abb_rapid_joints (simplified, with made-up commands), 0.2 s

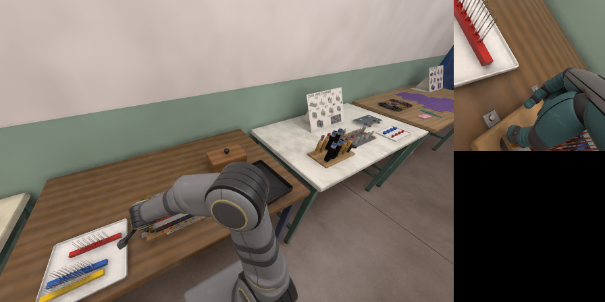R joints -7 15 34 120 -62 22 71, 419 267 62, 0 0 -100, 94 35 0, 16, tips 15 21 104, 13 64 105, 5 37 62. Torso joints 508. Base. Head -26 38. Camera 17 121 652, 70 -35 -62, -45 -90 0
MoveAbsJ [-7.4,15.3,34.4,120.0,-61.5,21.7,70.9], v10, fine, tool0;
g_MoveTo 16.0;
Set_thumb [14.5,21.5,103.9];
Set_index [12.8,63.5,105.1];
Set_middle [4.9,36.6,62.3];
Set_torso [508.0];
Set_base [0.0,0.0,0.0];
Set_head [-26.4,38.4];

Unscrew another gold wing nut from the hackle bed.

MoveAbsJ [-4.2,12.8,34.3,122.9,-59.2,18.9,67.5], v100, fine, tool0;
g_MoveTo 22.6;
Set_thumb [15.5,14.5,104.9];
Set_index [13.2,63.0,105.3];
Set_middle [4.9,36.6,62.4];
Set_base [0.0,0.1,0.0];
